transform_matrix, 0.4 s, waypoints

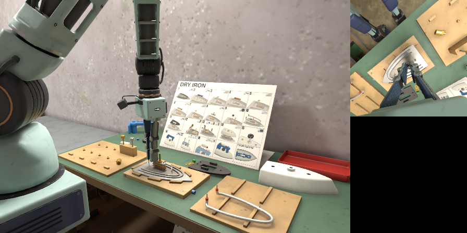R 409 40 911, 0 0 -100, 34 94 0, 11. Base. Camera -108 -480 1204, 75 62 -23, 63 -78 -2
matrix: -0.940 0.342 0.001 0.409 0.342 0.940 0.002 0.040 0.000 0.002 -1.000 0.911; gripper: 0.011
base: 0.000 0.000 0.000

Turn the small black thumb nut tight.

matrix: -0.524 0.852 0.002 0.413 0.852 0.524 0.002 0.044 0.001 0.003 -1.000 0.911; gripper: 0.007
